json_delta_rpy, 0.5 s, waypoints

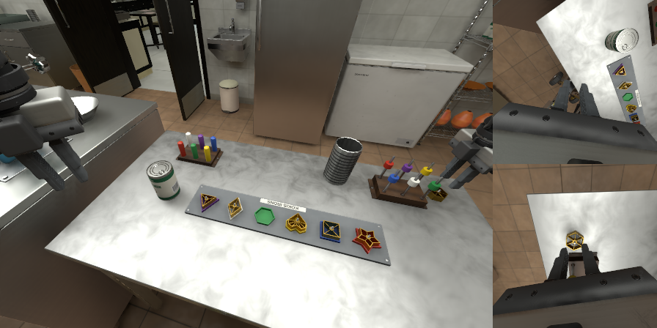R 502 -515 70, 0 0 -100, -100 2 0, 26. L 315 285 233, 0 0 -100, 59 -81 0, 20. Base. Head 3 43. Camera 123 4 452, 73 4 -68, 5 -100 0

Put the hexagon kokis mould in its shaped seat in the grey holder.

{"right": {"position": {"x": -0.2, "y": 0.0, "z": -37.1}}, "left": {"position": {"x": 0.1, "y": -0.1, "z": 0.0}}}
